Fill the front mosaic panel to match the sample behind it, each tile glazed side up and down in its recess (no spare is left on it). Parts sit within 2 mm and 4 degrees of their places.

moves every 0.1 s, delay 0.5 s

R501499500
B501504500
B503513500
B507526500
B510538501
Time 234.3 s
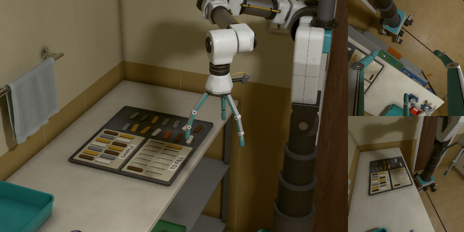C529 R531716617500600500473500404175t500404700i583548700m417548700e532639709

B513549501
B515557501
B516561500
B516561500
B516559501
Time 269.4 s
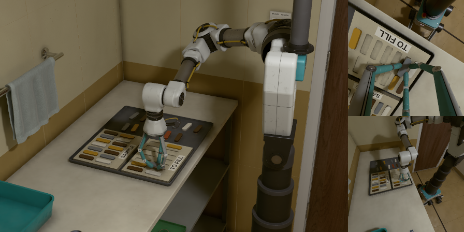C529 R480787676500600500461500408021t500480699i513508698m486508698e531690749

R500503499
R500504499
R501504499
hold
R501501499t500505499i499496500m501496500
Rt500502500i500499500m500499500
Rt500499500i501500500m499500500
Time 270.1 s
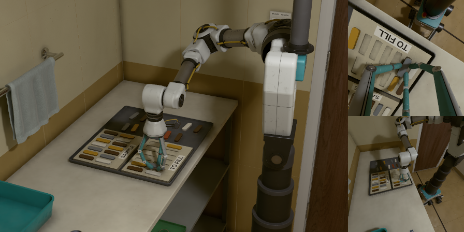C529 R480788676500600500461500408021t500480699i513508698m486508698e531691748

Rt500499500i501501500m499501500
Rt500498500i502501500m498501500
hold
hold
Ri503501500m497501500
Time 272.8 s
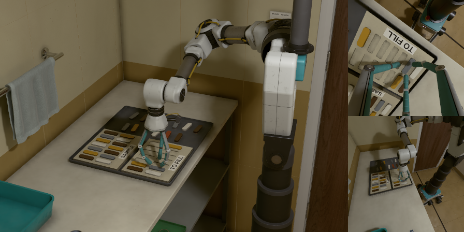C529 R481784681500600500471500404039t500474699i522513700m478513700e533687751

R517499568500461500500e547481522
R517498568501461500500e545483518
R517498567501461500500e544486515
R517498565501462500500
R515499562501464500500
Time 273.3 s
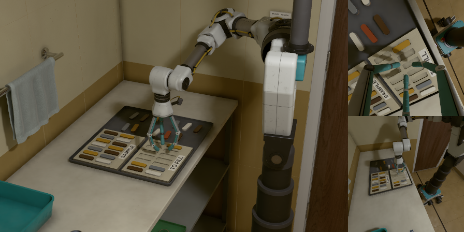C529 R486783703500600500512500401039t500474699i522513700m478513700e549680763

R514499557500467500500
R513499551500470500500
R511498544501474500500
R510499538501477500500
R508500530501482500500
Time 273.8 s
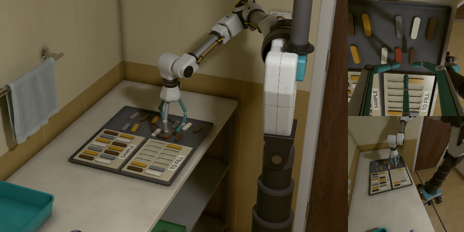C529 R494783737500600500569500428039t500474699i522513700m478513700e569673771

R506502523500486500500
R504505514500491500500
R503507508501494500500
R502508502
R501507500e497499500
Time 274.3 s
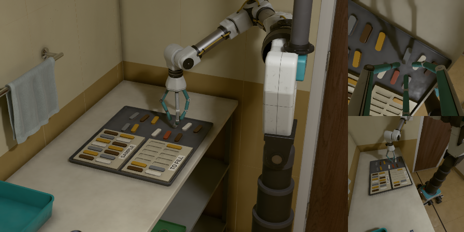C529 R499783758500600500593500462039t500474699i522513700m478513700e580671773

hold
R500501499
hold
hold
hold
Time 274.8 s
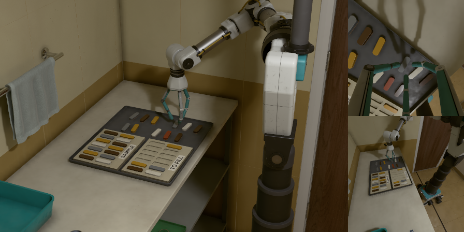C529 R500786764500600500596500473039t500474699i522513700m478513700e582672773

R501505499
R501511499t500502500i497498500m503498500
R501514499t500503499i496497499m504498499
R500512499t500507498i491495497m509495497
R500507499t500501500i499499500m501499500
Rt500503500i496498499m504497499
R501500498t500504499i495497499m505497499
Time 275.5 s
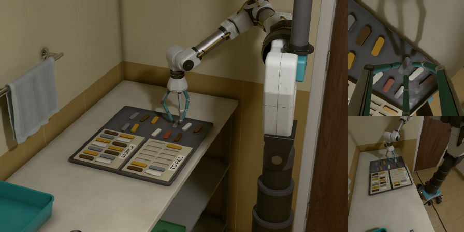C529 R500788764500600500596500473039t500474699i522513700m478513700e581671773

Rt500506499i493496498m507496498
hold
Rt500506499m503496499
Ri497496499
hold
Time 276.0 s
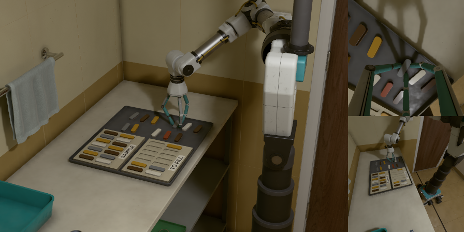C529 R500793764500600501596500473028t500478699i517510699m483510698e579673773

Rm503496499
hold
hold
R501492499
R501485498500501500500i498495499m502495499
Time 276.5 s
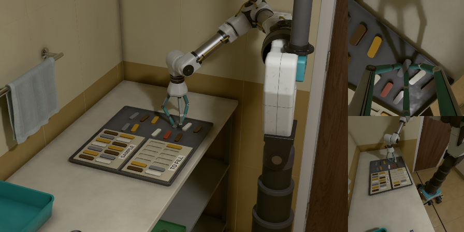C529 R500793764500600501596500473021t500480699i513509698m487508698e579673773

R498478494500504500500
R495477487500508500500
R489480477500515500500
R485485467500521500500
R480490456500528500500
R476494448500534500500e467503494
R473497441500538500500t500507498i499495499m501495499e462503492
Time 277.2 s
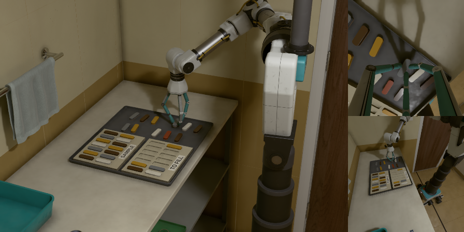C529 R500789763500600500596500472021t500480699i513508698m487508698e581672773

R472498438500541500500
R471499436500543500500
R471499435499544500500
R471499436499543500500
R472498438500542501500e455511478
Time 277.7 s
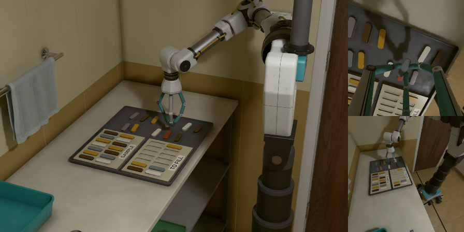C529 R494783751500600500584500446021t500480699i513508698m487508698e573672772

R474499442500539501500
R475498447500536501500
R479499454500531500500
R483499460500527500500i500495500
R486501468500522500500
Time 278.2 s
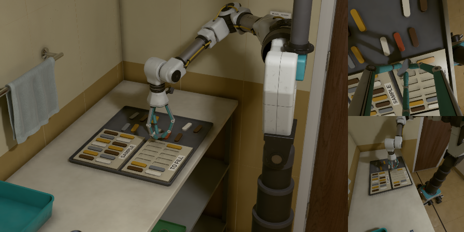C529 R480783721500600500530500405021t500480699i513508698m487507698e553677765

R489502475500517501500
R493505483500511501500
R496507489500507501500
R499508494
R500507498
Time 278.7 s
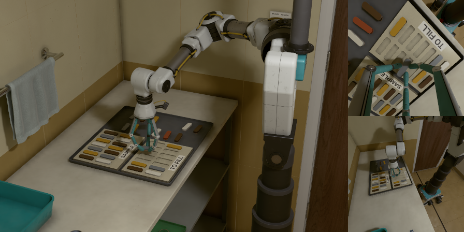C529 R469783699500600500478500403021t500480699i513507698m487507698e536681755

R501504499500500500500e499499500
hold
R500499499
hold
hold
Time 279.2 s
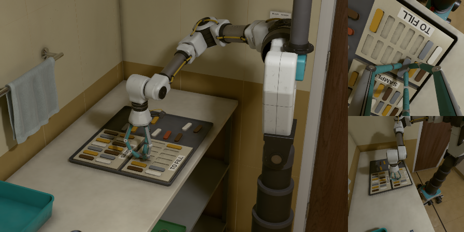C529 R466786691500600500461500408021t500480699i513507698m487507698e531685750

R501501499
R502503498500501500500
R502505498
R501504498
hold
R501501499t500505499i499496499m500496500
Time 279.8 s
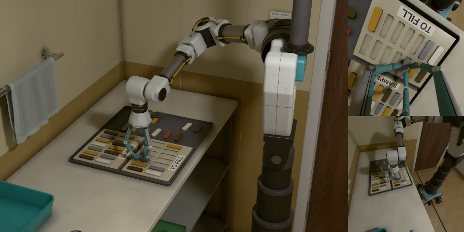C529 R466787691500600500461500408021t500480699i513507698m487507698e530685750

Rt500502500i500499500m500499500
Rt500499500i501500500m499500500
Rt500499500i502501500m499501500
Rt500498500m498501500
Ri502501500
